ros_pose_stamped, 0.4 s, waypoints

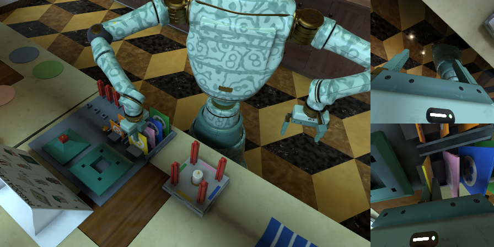R 422 -304 96, 0 1 -100, -91 41 1, 3. L 348 296 218, 0 0 -100, 0 -100 0, 110. Base. Camera 1108 12 1009, -66 -12 -74, -23 97 5
right_pose: {position: {x: 0.4219, y: -0.3042, z: 0.0956}, orientation: {x: -0.543, y: 0.839, z: 0.004, w: 0.001}}
right_gripper: {position: 0.0028}
left_pose: {position: {x: 0.3481, y: 0.2963, z: 0.2178}, orientation: {x: 1.000, y: 0.000, z: -0.001, w: 0.001}}
left_gripper: {position: 0.1100}
base: {forward: 0.0000, left: 0.0000, turn_left: 0.000}

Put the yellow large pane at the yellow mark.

right_pose: {position: {x: 0.4267, y: -0.2947, z: 0.1690}, orientation: {x: -0.543, y: 0.839, z: 0.004, w: 0.002}}
right_gripper: {position: 0.0000}
left_pose: {position: {x: 0.3480, y: 0.2964, z: 0.2178}, orientation: {x: 1.000, y: 0.000, z: -0.001, w: 0.001}}
